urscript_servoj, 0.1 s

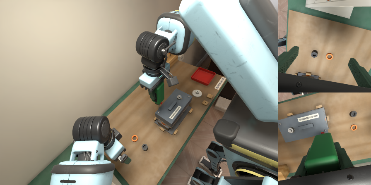R joints 137 -1 -87 83 -68 95 -94, 417 84 297, 0 0 -100, 1 100 0, 42. L joints 122 69 -83 118 99 -100 -40, 420 340 210, 0 0 -100, 100 0 0, 110. Torso joints 423. Base. Camera 210 320 706, 51 -37 -78, -74 -65 -17
servoj([2.3977, -0.0113, -1.5131, 1.4487, -1.1858, 1.6615, -1.6387]) # right
rq_move(158) # right
servoj([2.1214, 1.2076, -1.4467, 2.0615, 1.7198, -1.7502, -0.7016]) # left
rq_move(0) # left
set_torso([0.423])
set_base([0.000, 0.000, 0.0000])

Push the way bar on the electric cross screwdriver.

servoj([2.3976, -0.0138, -1.5124, 1.4445, -1.1821, 1.6671, -1.6420]) # right
rq_move(181) # right
set_base([0.000, 0.000, -0.0001])
